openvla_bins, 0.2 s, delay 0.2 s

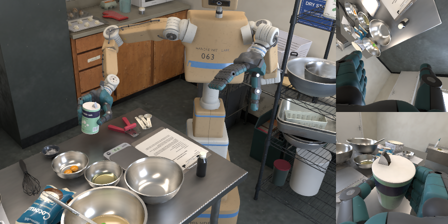R -373 29 1789, -27 68 -68, -96 -27 11, 71, tips 0 -51 180, 43 46 184, 14 46 184, -14 46 184, -43 46 184. L 268 -69 1462, -45 89 0, 85 43 31, 156, tips 0 97 180, 43 -93 183, 14 -93 183, -14 -93 183, -43 -93 183. Camera 1113, 3 -85 -53

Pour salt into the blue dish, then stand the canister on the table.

135 140 141 132 134 124 93 128 128 128 128 128 128 128 128 128 128 128 128 128 128 128 128 128 128 128 128 128 255 128 128 128 128 128 128 128 128 128 128 128 128 128 128 128
